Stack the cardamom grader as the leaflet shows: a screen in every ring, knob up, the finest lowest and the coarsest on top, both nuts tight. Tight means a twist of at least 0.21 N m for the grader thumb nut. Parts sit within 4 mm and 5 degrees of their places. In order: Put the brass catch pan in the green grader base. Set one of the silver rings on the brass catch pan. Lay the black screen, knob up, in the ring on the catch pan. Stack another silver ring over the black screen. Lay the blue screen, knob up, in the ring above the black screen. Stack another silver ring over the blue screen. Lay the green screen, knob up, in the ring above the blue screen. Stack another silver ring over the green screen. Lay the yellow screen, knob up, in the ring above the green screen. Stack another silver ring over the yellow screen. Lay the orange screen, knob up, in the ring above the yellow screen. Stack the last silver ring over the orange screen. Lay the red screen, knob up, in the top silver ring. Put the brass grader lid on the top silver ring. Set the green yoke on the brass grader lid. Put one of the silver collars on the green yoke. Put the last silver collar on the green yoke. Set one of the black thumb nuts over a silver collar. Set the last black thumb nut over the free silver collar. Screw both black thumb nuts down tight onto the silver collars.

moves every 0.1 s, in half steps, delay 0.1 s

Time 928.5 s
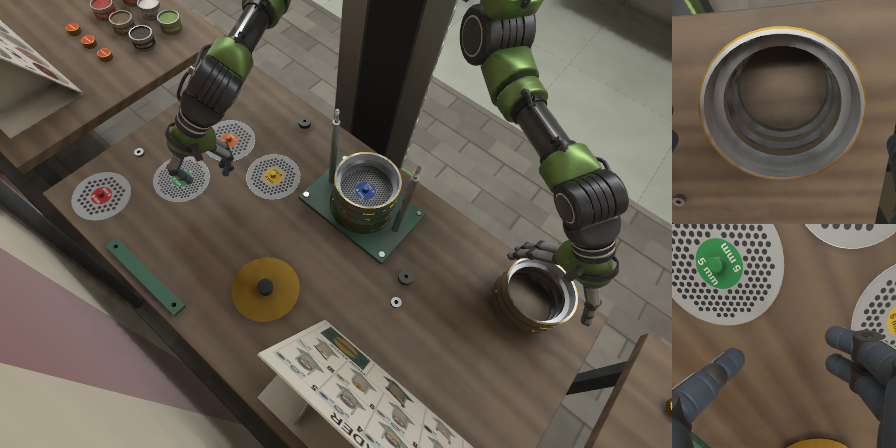C563 R442693377502600500591498540060t500462645i512538647m488539647e486623464 L613686312499600500562500421126t500585640i512416641m488416641e581625409

R415532541499522503500t500503500i500497500m500496500
R432524534501518502500t500512500i500488500m500488500
R457516522t500511500i500489500m500488500
R477508512t500504500i500492500m500492500
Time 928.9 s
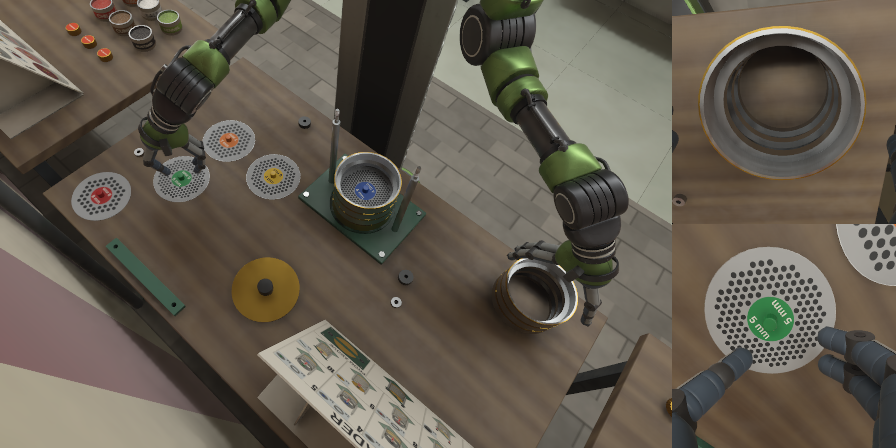C563 R425700385501600500597499525045t500469645i512531646m488531647e488624459 L613687312499600500562500421126t500585640i512416641m488416641e581625409

R492502506t500507498i500495499m500495499
Rt500503500i500498500m500498500
Rt500504499i500498499m500497499
Rt500508497i500493498m500492498
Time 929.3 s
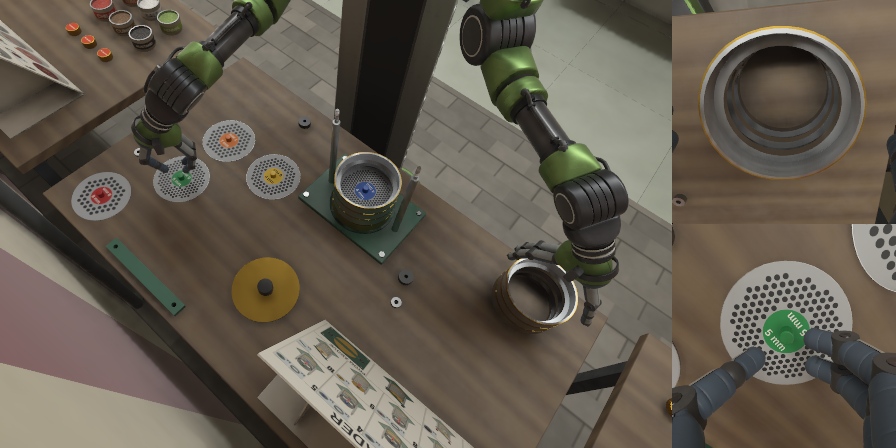C563 R422701386501600500597499523027t500478644i512523646m488523646e488624458 L613687312499600500562500421126t500585640i512416641m488416641e581625409

R501506502t500501500i500500501m500499500
R501516502t500503500i500497500m500498500
R500528500499500503500t500496502i500502501m500502501
R500538500t500501500i500498500m500499500
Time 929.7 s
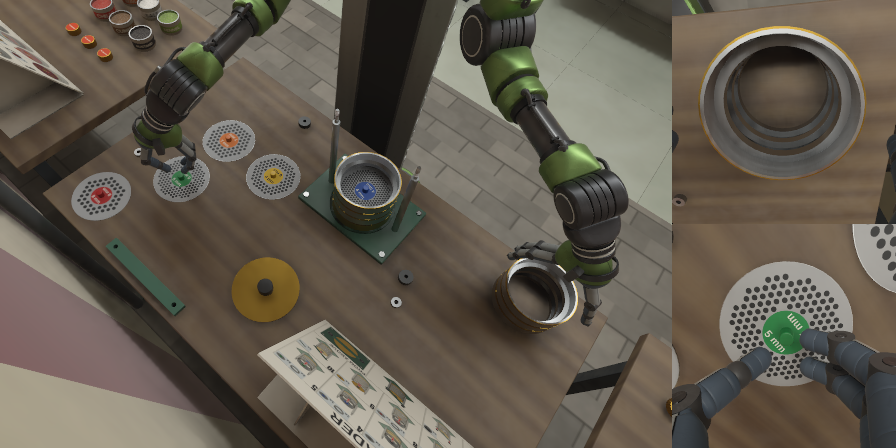C563 R422702386500600500597500523021t500482644i512520646m488519645e488624458 L613687312499600500562500421126t500585640i512416641m488416641e581625409

R501538502t500497501i500501501m500501501
R501532502m500501501
R501522502t500502501i500496501m500497501
R501512502i500495500m500496500
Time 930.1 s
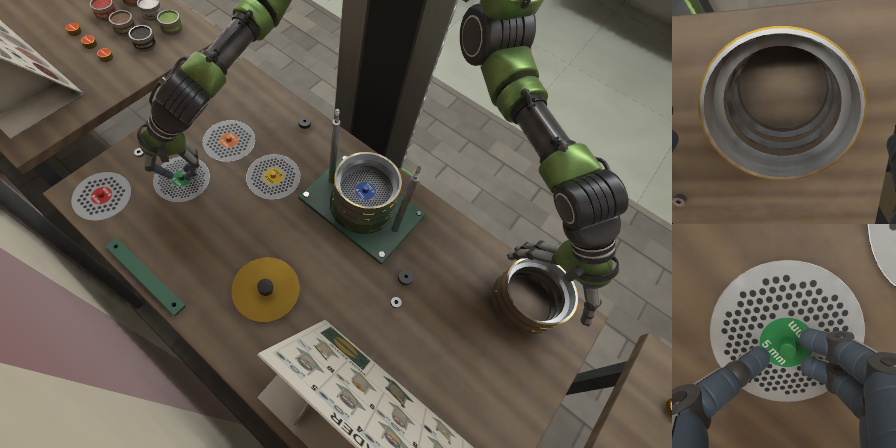C563 R422708386499600500597501523023t500480645i512520647m488520646e487624457 L613687312499600500562500421126t500585640i512416641m488416641e581625409

R501506502t500504500i500495500m500495500
Rt500505500i500494500m500495500
Ri500495500m500495500
Rt500504500i500494500m500495500
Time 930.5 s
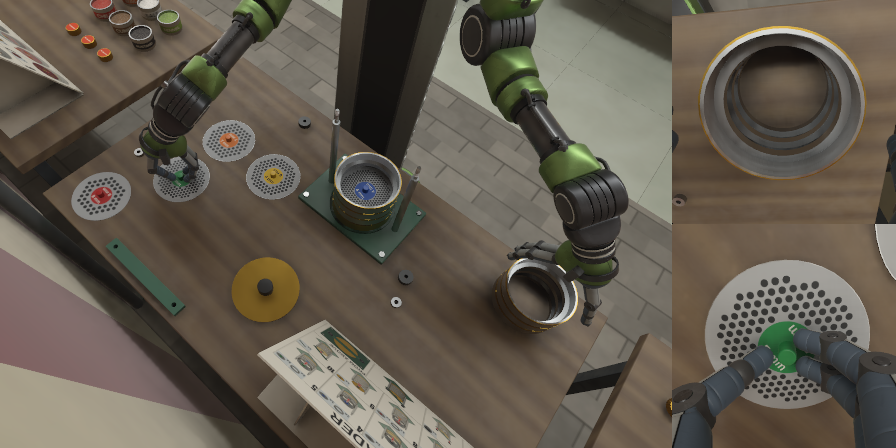C563 R422710386499600500597501523014t500484645i512515647m488515647e487624456 L613687312499600500562500421126t500585640i512416641m488416641e581625409

Rt500504500i500494500m500495500
Rt500505500i500494500m500495500
R501498502t500499500i500499500m500495500
R501494502t500502499i500498499m500498499
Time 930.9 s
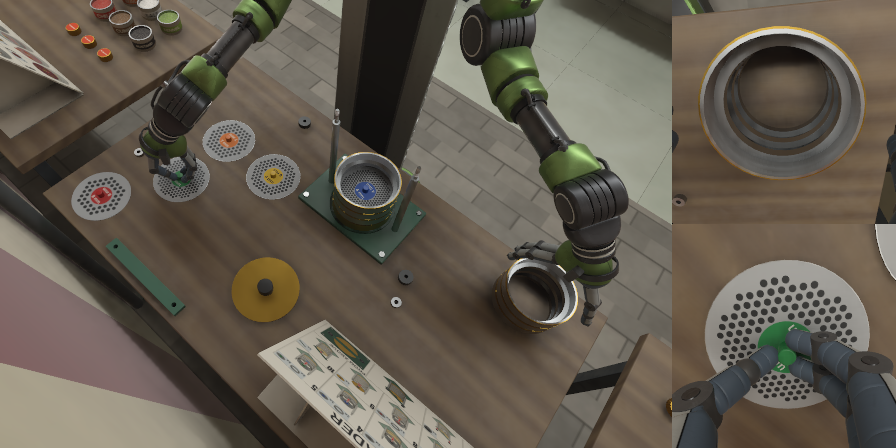C563 R422710386499600500597501523005t500488646i512510647m488510647e487624456 L613687312499600500562500421126t500585640i512416641m488416641e581625409

R501488502t500504498i500497498m500498498
R501478502m500499499
R510468498500498500500i500497499m500498499
R525460492500492500500
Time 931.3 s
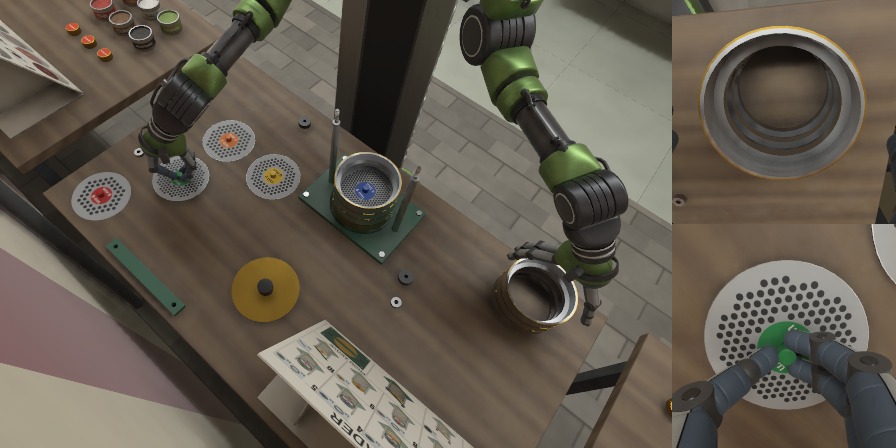C563 R422708386499600500597501523004t500488645i512509647m488509647e487624457 L613687312499600500562500421126t500585640i512416641m488416641e581625409

R545454484500486500500
R566450475500480500500
R582446468499476498500
R596442465499472498500
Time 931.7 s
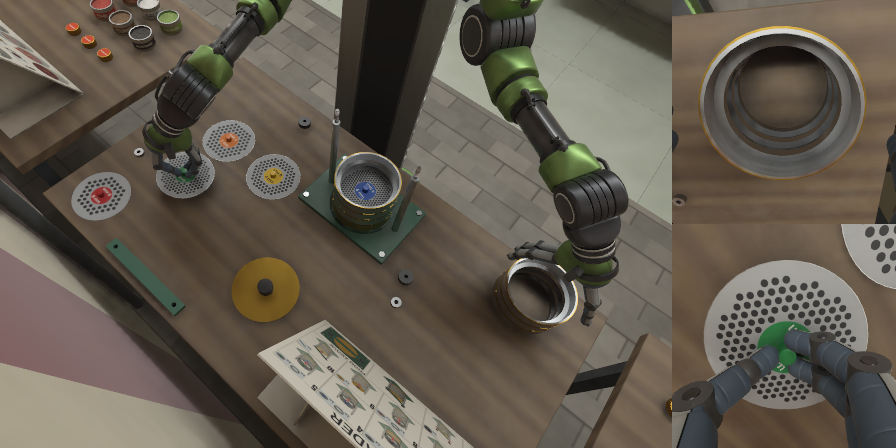C563 R428701384499600500596501529004t500488645i512509647m488509647e488624461 L613686312499600500562500421126t500585640i512416641m488416641e581625409

R607440460499468498500
R617440458499466498500
R623442458499462498500
R629442456499460498500
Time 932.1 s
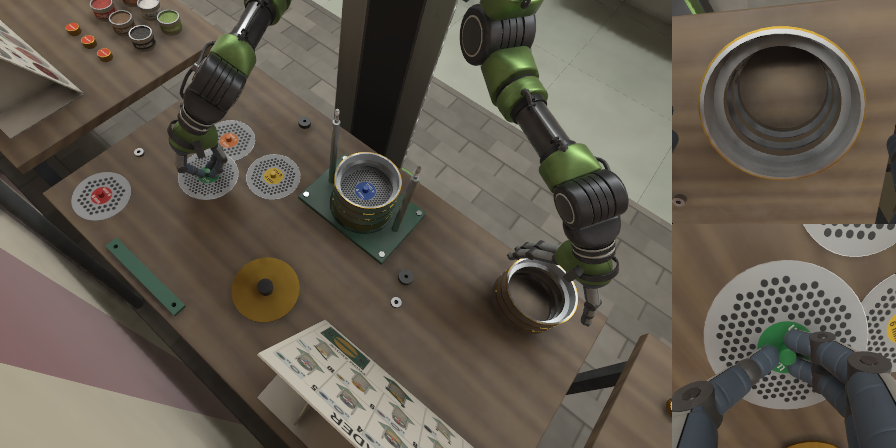C563 R445692377499600500589501545004t500488645i512509647m488509647e485623467 L613687312499600500562500421126t500585640i512416641m488416641e581625409

R631444457501458497500
R634446458501458497500
R635450460501458497500
R638452463499456498500
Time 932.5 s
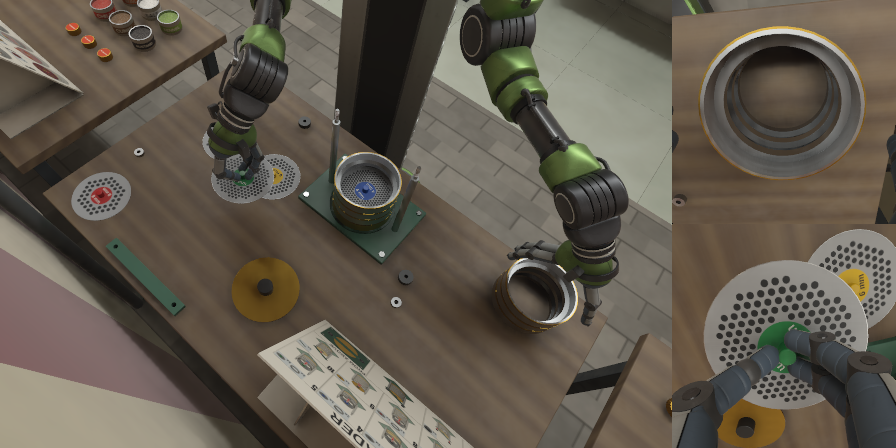C563 R466683370499600500577501564004t500488645i512509647m488509647e479623467 L613686312499600500562500421126t500585640i512416641m488416641e581625409

R640458466499456498500
R641462470499458498500
R642468476499458498500
R638476484499460498500
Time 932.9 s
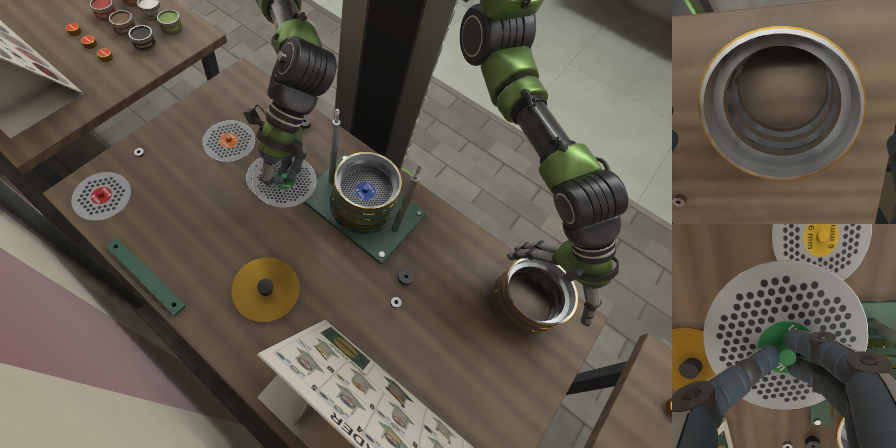C563 R488676364499600500559501581004t500488645i512509647m488509647e475624461 L613687312499600500562500421126t500585640i512416641m488416641e581625409

R634484495501460497500
R627490504501462497500
R615498516499466498500
R602506527499468498500
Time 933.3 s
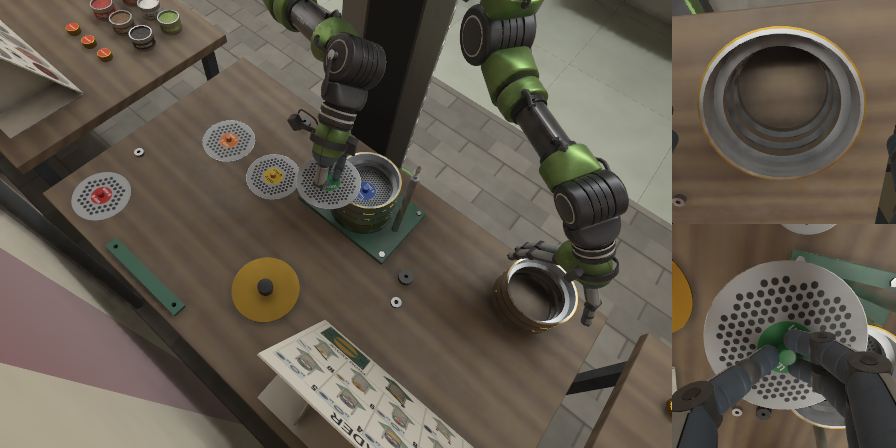C563 R510672362499600500539500592004t500488645i512509647m488509647e475625453 L613687312499600500562500421126t500585640i512416641m488416641e581625409

R585514532499474498500
R568522535502478499500
R546522529502484499500
R527514517
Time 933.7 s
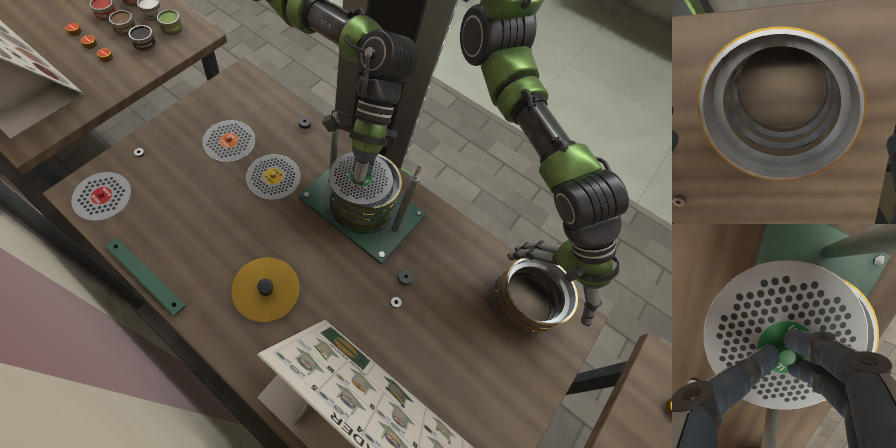C563 R525675366499600500524501597004t500488645i512509647m488509647e476625450 L613687312499600500562500421126t500585640i512416641m488416641e581625409

R510506509499496498500
hold
hold
hold
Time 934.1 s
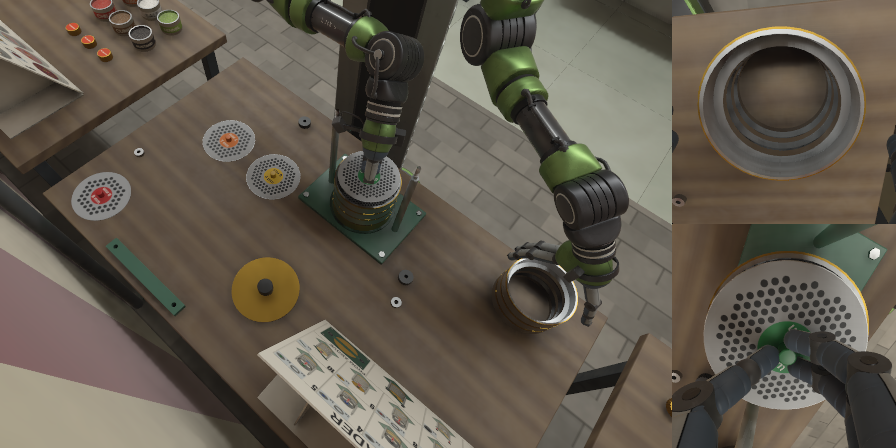C563 R529676368500600500520500598004t500488645i512509647m488509647e475625450 L613687312499600500562500421126t500585640i512416641m488416641e581625409

hold
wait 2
R499506503503500501500 L499510503499498498500
R500514504505500502500 L499522503
R502524504505500502500 L497532503
